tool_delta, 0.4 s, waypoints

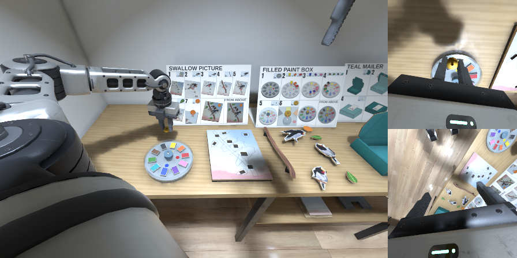R 231 37 197, 0 100 0, -72 0 70, 110. L -114 414 483, 0 100 1, 97 0 -23, 25. Base. Head 44 41. Camera 512, 0 66 75, 100 0 0

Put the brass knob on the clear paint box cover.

R500500500 L462515492500499421475 B500500500 E499500
